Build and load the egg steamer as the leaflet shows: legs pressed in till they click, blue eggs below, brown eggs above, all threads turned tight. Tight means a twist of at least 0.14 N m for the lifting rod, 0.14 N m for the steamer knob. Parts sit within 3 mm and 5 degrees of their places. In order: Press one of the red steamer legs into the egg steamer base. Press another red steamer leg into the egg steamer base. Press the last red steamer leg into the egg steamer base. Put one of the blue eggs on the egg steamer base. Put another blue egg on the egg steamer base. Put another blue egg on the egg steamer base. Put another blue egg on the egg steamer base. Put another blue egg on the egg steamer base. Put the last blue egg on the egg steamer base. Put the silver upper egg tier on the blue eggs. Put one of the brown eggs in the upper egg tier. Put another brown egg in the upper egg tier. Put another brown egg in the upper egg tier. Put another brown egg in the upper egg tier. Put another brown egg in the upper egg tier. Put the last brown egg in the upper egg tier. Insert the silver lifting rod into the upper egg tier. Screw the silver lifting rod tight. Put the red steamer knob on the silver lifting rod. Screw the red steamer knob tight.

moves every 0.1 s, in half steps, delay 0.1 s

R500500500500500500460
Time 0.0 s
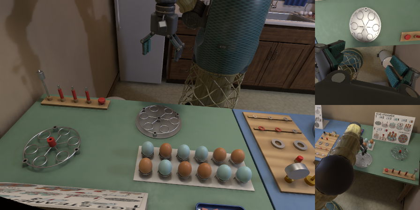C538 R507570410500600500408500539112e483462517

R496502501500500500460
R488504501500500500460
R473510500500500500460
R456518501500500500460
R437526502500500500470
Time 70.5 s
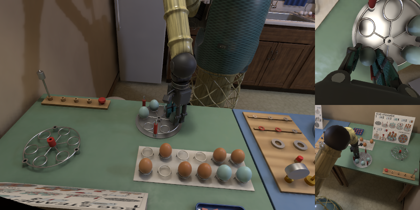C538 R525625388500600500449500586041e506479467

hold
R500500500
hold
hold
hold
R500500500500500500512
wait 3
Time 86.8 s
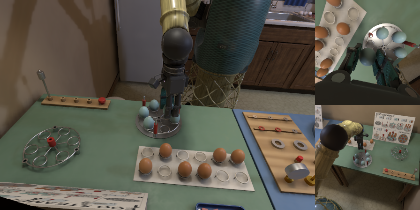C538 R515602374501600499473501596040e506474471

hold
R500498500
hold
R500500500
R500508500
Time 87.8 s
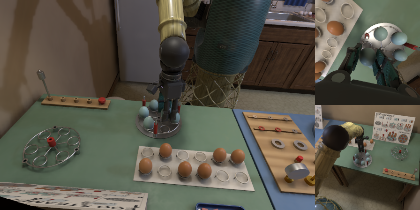C538 R514611375500600502472499596040e506478468

R500552500e498526477
R500536500e501518484
R501524502e500512490
R501518502e500510493
R500510500e501504494
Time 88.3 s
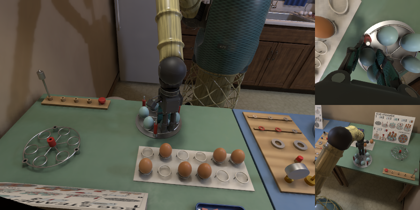C538 R514624375500600502472498596040e505484462

Re500502497
hold
hold
R500500500
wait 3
R500500500500500500512
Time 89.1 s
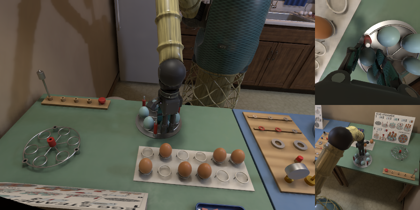C538 R514625375500600502472499596041e505485462

hold
hold
hold
R502496499
R503490500
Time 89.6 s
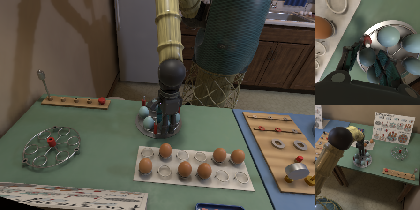C538 R514625375500600502472498596053e505485462

R501482502
R501468502
R500454500
R500438500
R500436500e500470527
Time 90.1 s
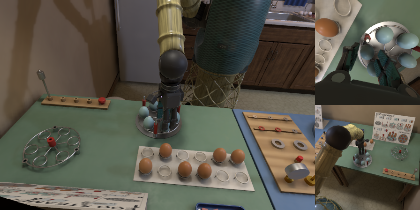C538 R514614375500600501472499596053e506479466

R502442499e498476524
R500456500e499482518
R502470499e501488512
R503484500e502494506
R500494500e501498502
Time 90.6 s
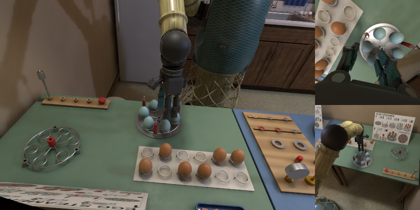C538 R514604375500600501472499596053e506475470

hold
hold
hold
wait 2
B500500492
B500500477
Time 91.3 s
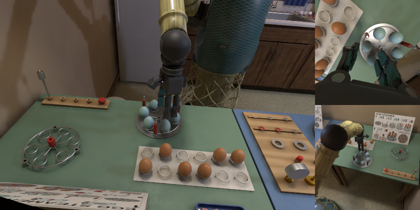C538 R514604375500600502472498596053e506475471

B500500467
B500500470
B501500484
B508500500
B522500512
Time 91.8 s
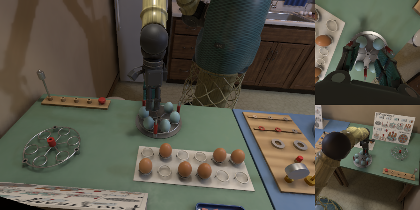C538 R499603384500600501480499598053e500475480

B534501518
B539501521
B534500517
B521500510
hold
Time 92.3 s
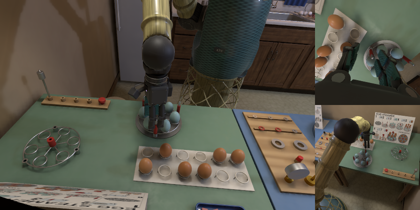C538 R502604361500600502475498597053e497475459

hold
hold
hold
hold
hold
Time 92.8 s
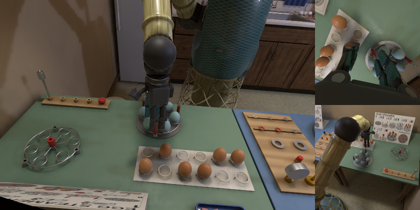C538 R503604360500600502474498597053e497475456

R493500500500500500489
R480502497
R459504496500502500500
R442504493500504500500
R423506490500504500500
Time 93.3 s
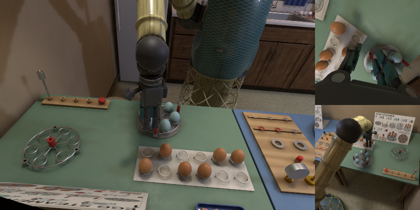C538 R497604360500600502475498597042e495476456

R406508488498504501500e452530506
R398510487497504500500
R394510489499504498500
R396510488500506500500
R396510488500506503500e460540500
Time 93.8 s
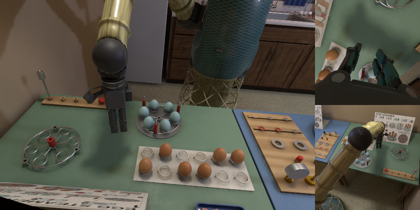C538 R470607356501600501479499598042e482485458

R396510488498504501500
R394510489498504501500
R395512486498506501500
R398510487
R399510488498504501500e467556492
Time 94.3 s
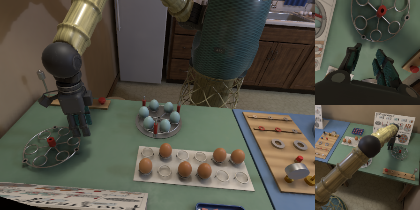C538 R441610353501600501484500599042e472497456

R402510489498506501500e470558493
R416510491e477552490
R436506491500502503500e486542491
R458502494500502503500
R475500496498502501500
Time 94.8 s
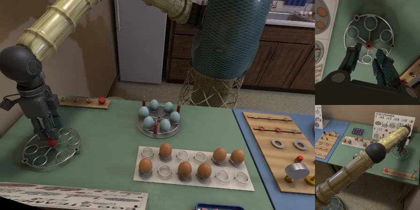C538 R418612350501600500487500599042e464512454

hold
hold
R502498499
hold
R500500500
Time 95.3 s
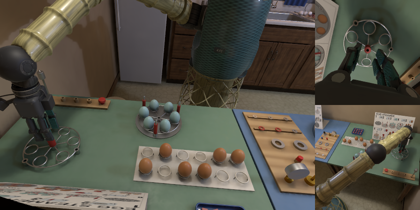C538 R416612350501600500488500599042e464515453

R500506500
R500512500
R500524500
R500536500
R501544502
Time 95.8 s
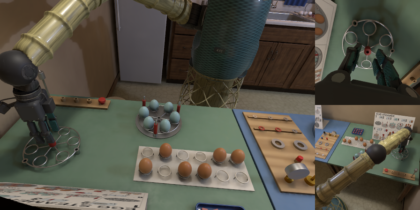C538 R416616350501600500488500599042e463516452

R501540502
R502528499
R502516499
R503508500
hold
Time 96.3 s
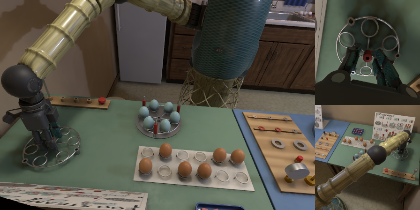C538 R416625350501600500488500599042e463521451

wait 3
R500498500
hold
R502496499
hold
R502498499
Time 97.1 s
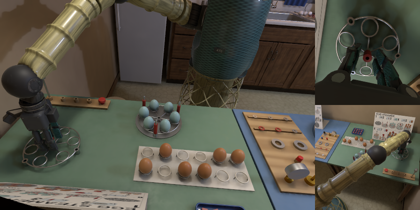C538 R416625350501600500488500599042e463521451

hold
hold
R502500499500500500460
R502498499500500500460
R500498500500500500463
hold
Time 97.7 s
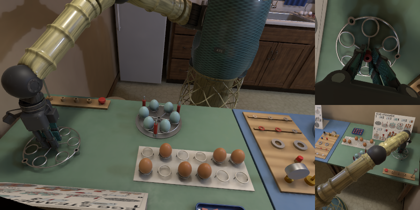C538 R416625350501600500488500599018e463521450

hold
R503498500
R503494500
R503484500
R508472504
R521458512
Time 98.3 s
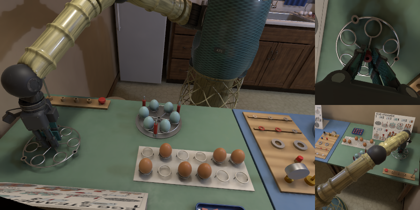C538 R416624350501600500488500599017e463520451

R543450520
R563446530e509422538
R579454538501498502500e511418542
R588460541502496499500
R592466543502492499500
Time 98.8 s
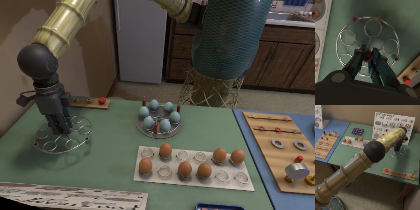C538 R429612356500600499487501599017e466502459

R594470542502486499500
R594474542502484499500
R594478542502482499500e521448534
R597480542502480499500e518452534
R597480542502480499500
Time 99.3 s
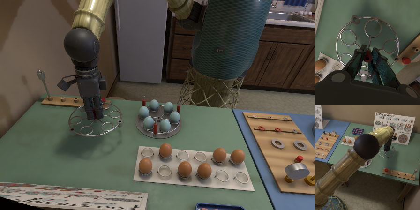C538 R454604368500600499475501597017e472483469

R597480540502480499500
R597484540502480499500
R597486540502480499500e522464523
R597488540502480499500
R597490540502478499500
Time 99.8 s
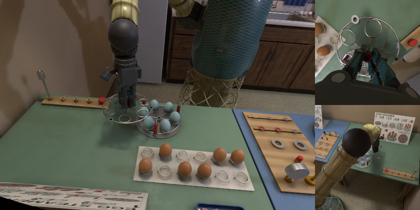C538 R480600379500600499457500590017e480471476

R596492538502478499500
R585494534502482499500e523478510
R570498527499486498500e518486507
R552502519499488498500e512492503
R534502512502492499500
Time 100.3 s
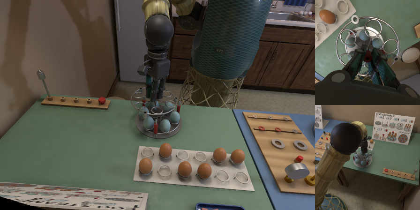C538 R504598389500600499442500581017e488463479

R519502506
hold
hold
hold
hold
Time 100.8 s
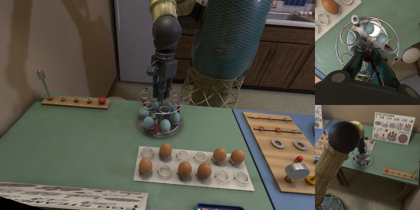C538 R509599390500600500439500579017e489462479

R500500500500496500500
R500502500500492500500
R502506499500488500500
R503508500500484500500
R503508500500486500500
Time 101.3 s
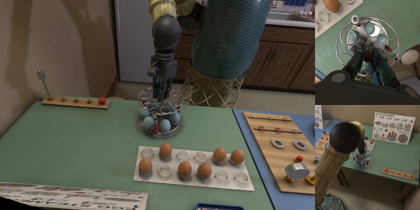C538 R509600390500600500435500576017e488463479

R500504500500492500500
R500502500500496500500
hold
hold
hold
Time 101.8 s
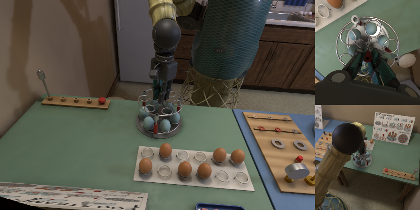C538 R509601390500600500429500571017e487464478

R500504500
R500512500
R500516500
R500514500
R500508500
hold
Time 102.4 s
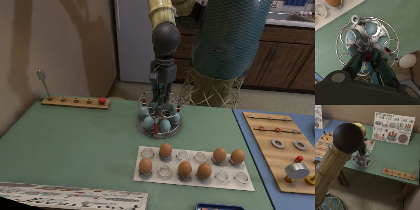C538 R509604390500600500429500571017e487465476

hold
hold
R501504502
R501510502
R502514499e494508492
R502514499
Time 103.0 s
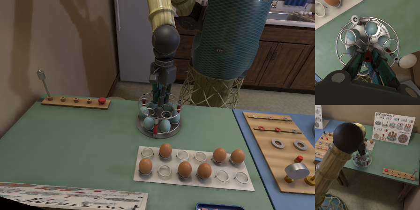C538 R509606390500600500429500571017e487466476

hold
hold
hold
R500502500500500500536
hold
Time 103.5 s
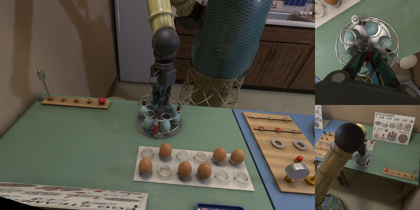C538 R509608390500600500429500571017e486467475

hold
hold
hold
hold
R500494500
R500484500
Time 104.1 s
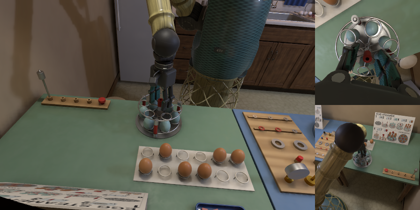C538 R509608390500600500429500571053e486467474

R502470499
R502456496
R505454486500504500500
R507464470500508500500e507496500
R509482448500512500500e514510472
